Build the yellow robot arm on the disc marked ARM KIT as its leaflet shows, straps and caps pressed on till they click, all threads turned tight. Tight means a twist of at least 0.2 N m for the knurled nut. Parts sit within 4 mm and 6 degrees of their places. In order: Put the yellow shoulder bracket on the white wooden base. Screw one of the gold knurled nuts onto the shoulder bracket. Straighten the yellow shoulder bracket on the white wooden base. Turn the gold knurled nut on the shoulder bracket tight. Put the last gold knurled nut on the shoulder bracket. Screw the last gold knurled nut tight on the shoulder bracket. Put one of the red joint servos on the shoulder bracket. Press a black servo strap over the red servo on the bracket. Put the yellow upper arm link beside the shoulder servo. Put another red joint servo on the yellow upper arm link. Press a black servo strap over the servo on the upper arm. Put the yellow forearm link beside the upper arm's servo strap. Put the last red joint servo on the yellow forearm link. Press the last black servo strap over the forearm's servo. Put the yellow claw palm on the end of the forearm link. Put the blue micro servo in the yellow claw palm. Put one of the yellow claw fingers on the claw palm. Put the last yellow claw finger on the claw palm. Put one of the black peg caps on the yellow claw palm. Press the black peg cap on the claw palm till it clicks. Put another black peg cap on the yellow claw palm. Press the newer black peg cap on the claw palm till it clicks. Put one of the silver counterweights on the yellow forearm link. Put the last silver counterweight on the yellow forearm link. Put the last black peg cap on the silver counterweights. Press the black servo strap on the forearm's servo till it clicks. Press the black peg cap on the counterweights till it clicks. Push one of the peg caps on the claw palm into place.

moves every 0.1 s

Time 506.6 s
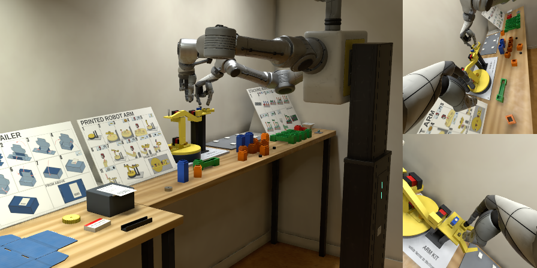C511 R500585886500600500410500543012t515530634i516571636m507547580r489544571e601563908 L485567794500600500511500401020t516468634i525432635m507431635r489456571e513508686

R502505500
R501506500
R502507500
R502509500
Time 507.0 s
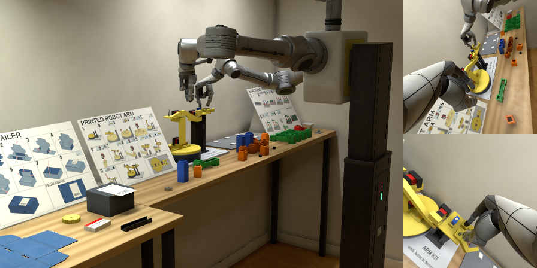C511 R500586886499600501410499543012t515530634i516570635m507547580r489544571e602564908 L486567794500600500511500401020t516468634i525432635m507431635r489456571e513508686

R502511500499500499500
R502512500i500501500
R502513500
hold
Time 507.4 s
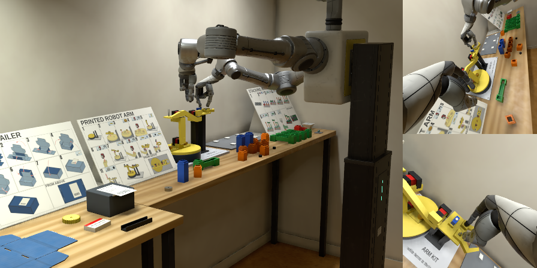C511 R500586886498600501410497543011t515530634i516569634m507547580r489544571e602564908 L486567794500600500511500401020t516468634i525432635m507431635r489456571e513509686

Ri500502501
Ri500502502
hold
R503511499i500503502
R503504499
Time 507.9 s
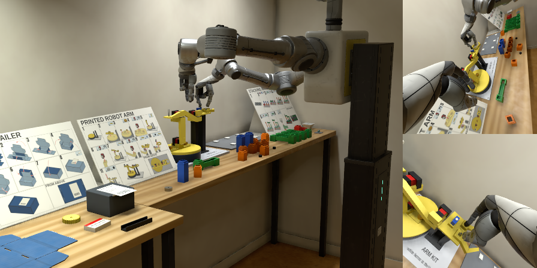C511 R500586886497600501410497543012t515530634i516570635m507547580r489544571e602564908 L486567794500600500511500401020t516468634i525432635m507431635r489456571e513509686

R505495500499501497500t500498500i500506501
R517489504499505498500i500506501e505495507
R532486508499509499500i500503500
R549496512500513499500i500499499
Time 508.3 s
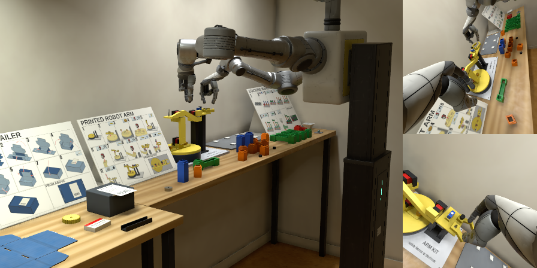C511 R509582888499600500414499552016t515529634i517575636m507547580r489544571e605564911 L485567794500600500511500401020t516468634i525432635m507431635r489456571e513508686

R560510514500517499500
R562523515500518499500
R558532515500517499500
R556536514500516498500e546525502
